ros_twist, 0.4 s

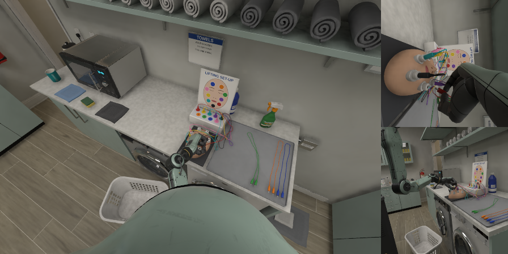R 574 -29 127, 26 -73 -63, 96 10 27, 0, tips 23 45 128, 25 68 130, 8 53 77, -13 52 68. Base. Camera 105 9 912, 60 7 -80, 11 -99 0

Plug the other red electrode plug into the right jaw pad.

twist: {linear: {x: 0.001, y: 0.001, z: -0.006}, angular: {x: 0.00, y: 0.00, z: 0.00}}
gripper: {position: 0.000}
thumb: {thumb_x: 0.000, thumb_y: 0.000, thumb_z: 0.000}
index: {index_x: 0.000, index_y: 0.000, index_z: 0.000}
middle: {middle_x: 0.000, middle_y: 0.000, middle_z: 0.000}
ring: {ring_x: 0.000, ring_y: 0.000, ring_z: 0.000}
cmd_vel: {linear: {x: 0.000, y: 0.000}, angular: {z: 0.000}}
